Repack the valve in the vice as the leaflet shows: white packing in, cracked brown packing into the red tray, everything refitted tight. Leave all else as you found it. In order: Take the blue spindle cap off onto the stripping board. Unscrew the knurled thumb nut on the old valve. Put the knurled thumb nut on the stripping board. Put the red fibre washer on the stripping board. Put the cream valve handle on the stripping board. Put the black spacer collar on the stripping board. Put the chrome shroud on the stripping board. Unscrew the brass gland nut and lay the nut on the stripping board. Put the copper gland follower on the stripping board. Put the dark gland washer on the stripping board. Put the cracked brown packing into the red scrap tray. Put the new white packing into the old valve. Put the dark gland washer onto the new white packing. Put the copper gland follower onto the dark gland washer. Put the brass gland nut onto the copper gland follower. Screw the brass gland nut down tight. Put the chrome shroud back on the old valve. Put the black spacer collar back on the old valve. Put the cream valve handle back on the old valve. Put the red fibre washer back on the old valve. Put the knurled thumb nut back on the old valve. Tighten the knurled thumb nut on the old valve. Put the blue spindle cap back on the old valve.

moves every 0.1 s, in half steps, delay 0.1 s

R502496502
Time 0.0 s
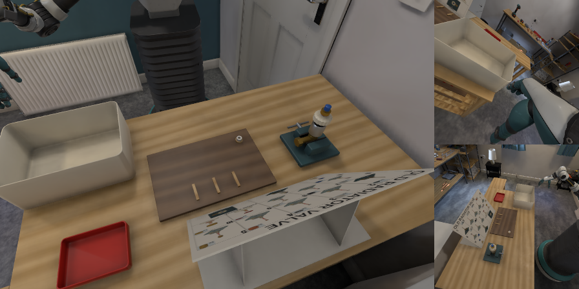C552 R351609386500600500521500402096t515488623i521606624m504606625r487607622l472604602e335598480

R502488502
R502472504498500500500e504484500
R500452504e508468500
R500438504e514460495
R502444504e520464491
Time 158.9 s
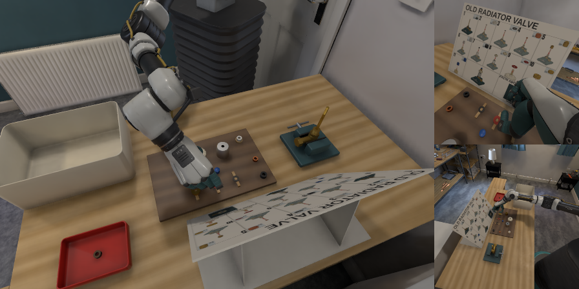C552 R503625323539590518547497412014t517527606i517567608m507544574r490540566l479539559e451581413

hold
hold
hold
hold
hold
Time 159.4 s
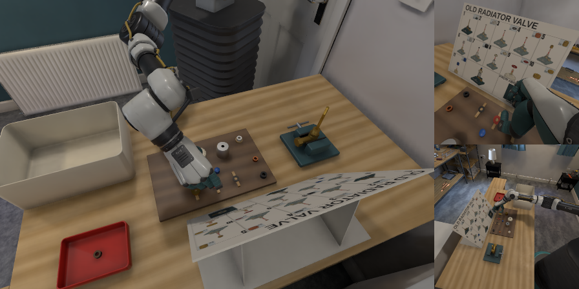C552 R503625323539590518547497412014t517527606i517567608m507544574r490540566l479539559e451581414

hold
R505500516500514500500
R511504532500526500500
R516508545500534502500
R518508547500536500500
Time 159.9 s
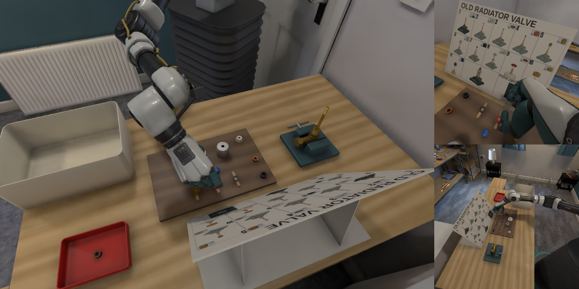C552 R503626325540590515540497408014t517527606i517567608m506544574r490540566l479539559e446581416

R520508547500538500500
R522510547500538498500
R522510549500540498500
R522512551500540498500
R522512551500540500500
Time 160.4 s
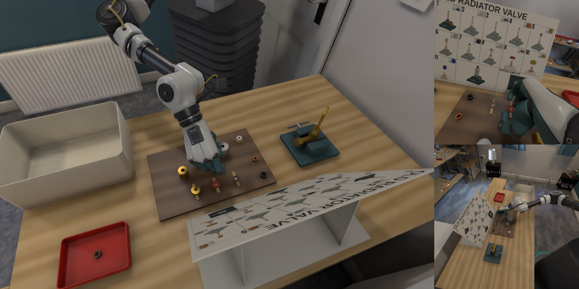C552 R508629335542591501510497401014t517527606i517567608m506544574r490540566l479539559e434576422

R522510549500538500500
R524512553500528500500
R528514563
R533522577500502500500
R539526589500496500500
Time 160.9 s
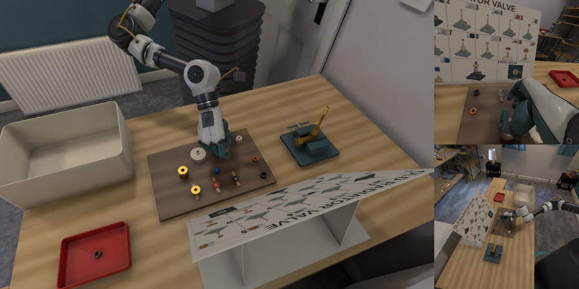C552 R514633348541591490484497401014t517527606i517567608m507544574r490540566l479539559e435590430

R539530587
R533534571
R522536547500498500500
R513534524
R504524508
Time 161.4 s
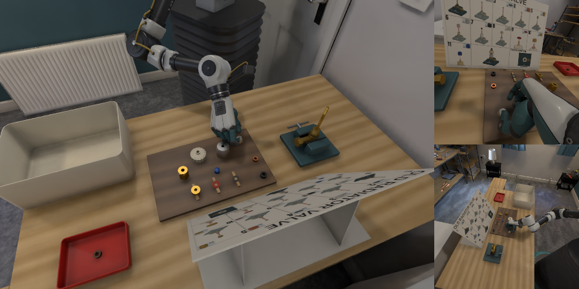C552 R522641365541591491485496401014t517527606i517567608m507544574r490540566l479539559e441608444

hold
hold
hold
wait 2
R502498500
hold
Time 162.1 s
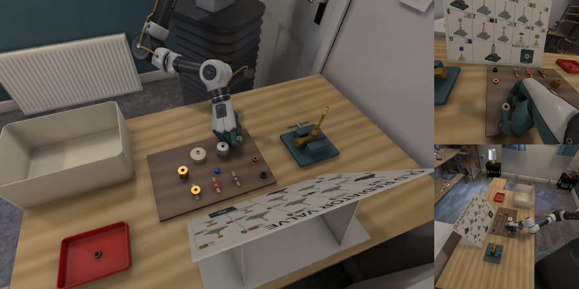C552 R522644366542591491486497401014t517527606i517567608m507544574r490540566l479539559e443610447

R502498500
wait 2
R502500502t500505500i500495500
R504504502
Ri501495500
Ri501495500
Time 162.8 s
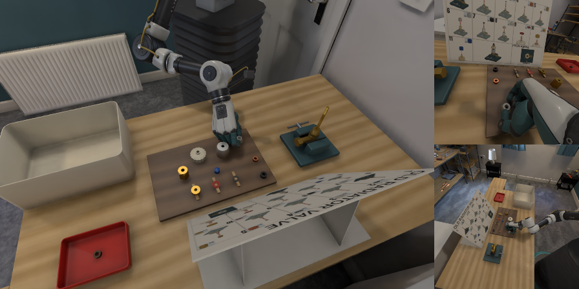C552 R523645366542591491486497401008t517530607i518564608m507544574r490540566l479539559e444611447

Rt500501500i500495500
Rt500502500i500495500
Rt500500499i500498499
Rt501502498i501497497m500500498r500500498l500500498
Rt501505497i501494496m500500497r500500497
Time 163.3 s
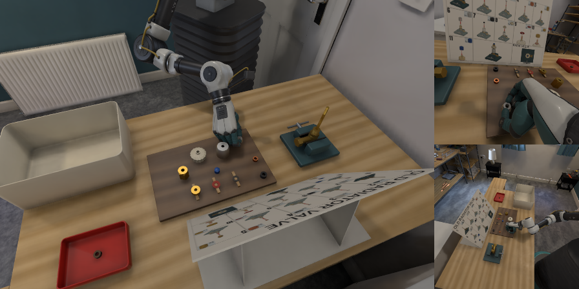C552 R523645366542590491486497401005t517532607i518559609m507544574r490540566l479539559e444611447

Rm500500497l501500497
Rt500507497i501492497m500500497r500500497
Rm500500497r500500497l501501498
Rm500500497r500500497l500501498
R502492502m500500497r500500497l500500498
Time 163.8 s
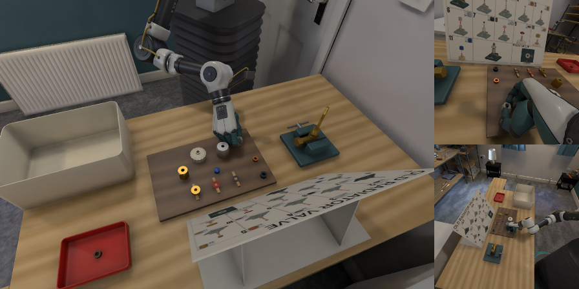C552 R523645366542590491486497401004t518533606i518559608m507544569r490540561l479540556e444611447

R502480502m500500497l500500498
R506464502m500500497r500501497l500501498
R520450499500496500500
R540438497500492500500m500501498l500501498
R564432494500486500500m500501498r499501499
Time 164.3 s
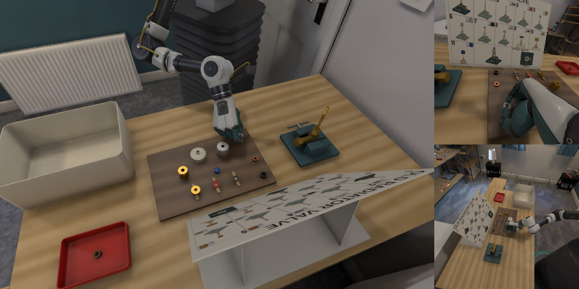C552 R524640366542590491487497401004t518533606i518559609m507544565r491541557l479541552e444610445

R584430493500482500500
R598430490500480500500
R600430490500480502500r500502499
R598430490500480500500
R596430491500480500500
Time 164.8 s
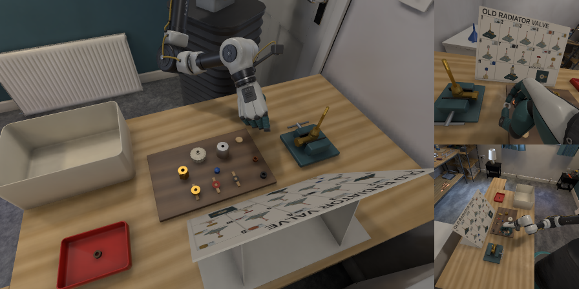C552 R544624364542591497501497400004t518533606i518559609m507545563r490542556l478541551e469617439

R592432491500482500500
R590434493498482500500
R578442493498484500500
R564452496498486500500
R544468496500492500500
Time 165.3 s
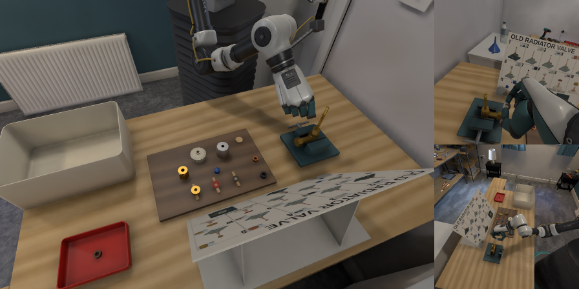C552 R566608361542591504517497401004t518533606i518559609m507545563r490543556l478541551e499613434

R530484501
R516494501
hold
hold
hold
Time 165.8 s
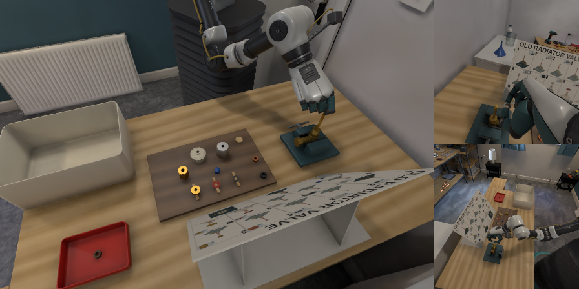C552 R573605360542591506520497402004t518533606i518559609m507545563r490543556l478541551e508610433

hold
hold
R498496504
hold
hold
R498496502t499506497i502492495
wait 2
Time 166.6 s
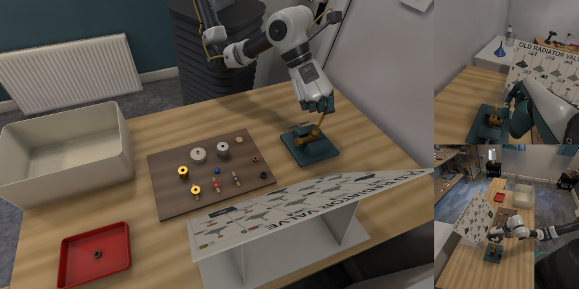C552 R573605360542591506520497402004t518533606i518559609m507545563r490543556l478541551e507610433

R510496506
R520496509
R526498511
R524498511
R518500509
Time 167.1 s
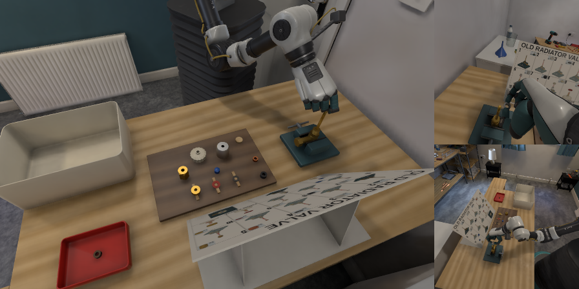C552 R576605361542591506520497402004t517533606i519559608m507545563r490543556l478541551e511610435

R512500508
R506500504
hold
R500500502
R500504502
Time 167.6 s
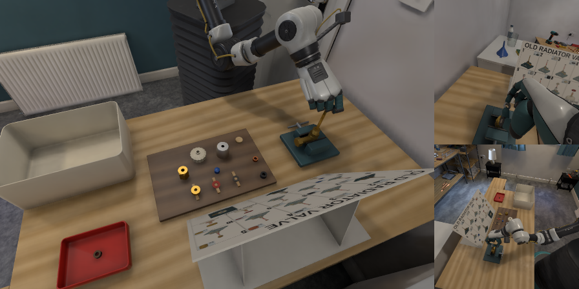C552 R578606362542591506520497402004t517533606i519559608m507545563r490543556l478541551e514610436

R500506502
R500506502
R500514504
R500524504
R500540502
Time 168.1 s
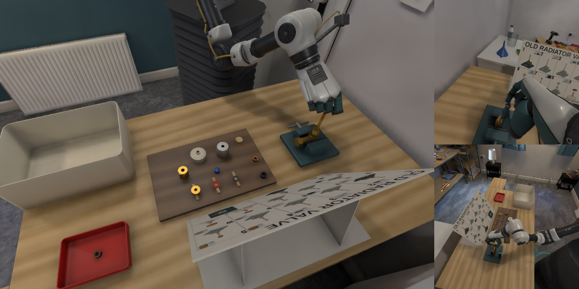C552 R578607362542591505520496402004t517533606i519559608m507545563r490543556l478541551e513610437

R500544502
R498550504
R498552502
R500550502
R500546502
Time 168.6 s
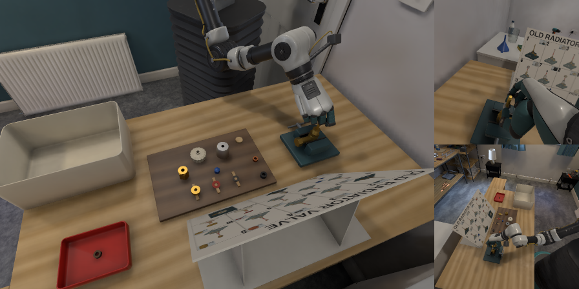C552 R578619362542591506520497402004t517533607i519559608m507545563r490543556l478541551e510614440

R500538502
R500524502
R500510502
R498502502
hold
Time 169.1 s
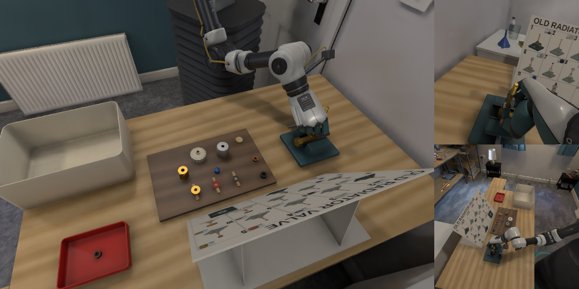C552 R579628362542591506520497402004t517533607i519559608m507545563r490543556l478541551e508616443

hold
Rt500503498i500496498
R500498502500502500500t499500500i500499500
R500496502500504500500t500498500i500502500
R500494502t500495500i500504500
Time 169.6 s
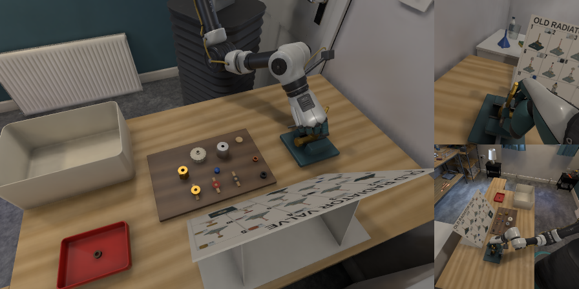C552 R579628362542591505520497402004t517533607i519559608m507545563r490543556l478541551e508616443

R500486502t499491501i499509499m500499503r500499502l500499501
R500470504t500493500m500499507r500496503l501497503
R500448504t500498500m500498507r500499505l500498505
R500432504i499501500m500500506r500499504
R500414502m500500505r500501505l500500502
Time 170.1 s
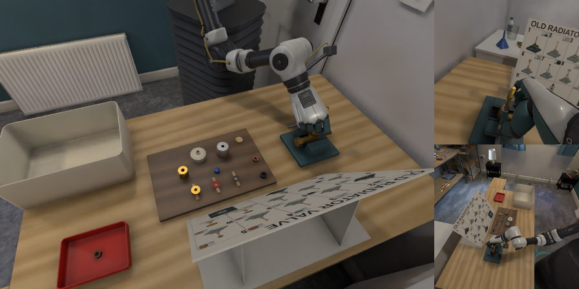C552 R578624362542591505518497402017t517524607i518568607m507543569r490540559l479539554e509616442

R498410500l501500502
R484416493500506500500r500500503
R465436485500512500500l501500502
R439482472500524500500r500500502l500500502
R423526463500532500500r500499501
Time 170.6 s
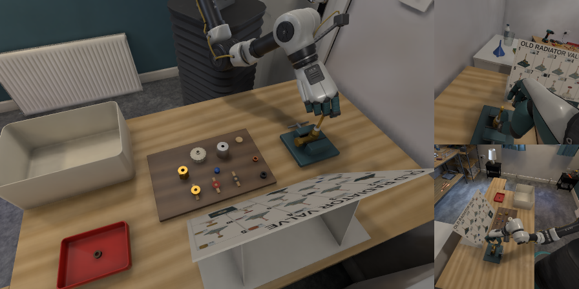C552 R575605360542591503515497401015t517525607i517568607m507543574r490541565l479539558e512610435

R410554457500538500500r500499501
R410556457498538500500l500500501
R410554457498540500500
R412554457500540500500
R412554457500540500500
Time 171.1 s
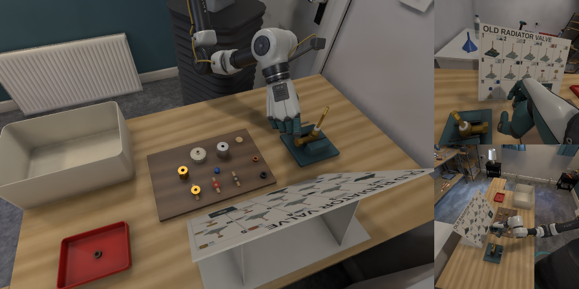C552 R555616350541590490485496401015t517525607i517568607m507543574r490540566l479539560e495614434

R410556457500540500500
R410556457500540500500
R412554457500538502500
R414552457498538502500
R418550459498536500500
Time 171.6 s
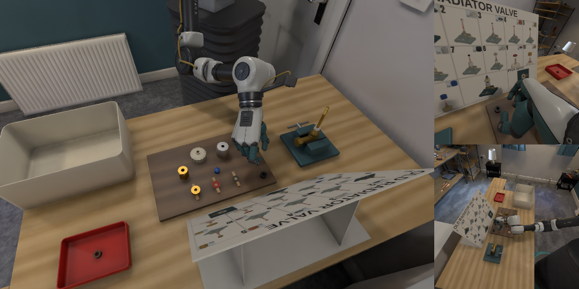C552 R533630338536591478453497412015t517525607i517568607m507543574r490540566l479539560e482614433

R435548468500530500500
R453548480500520500500
R476540491500512502500
R490530498
R498512502
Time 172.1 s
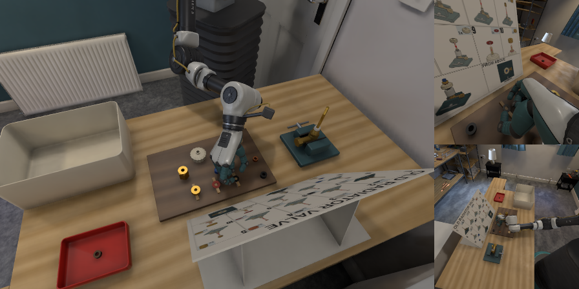C552 R518643330530591471435497424015t517525607i517568607m507543574r490540566l479539560e478613432

R500502502498500500500
hold
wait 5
R500494502
hold
hold
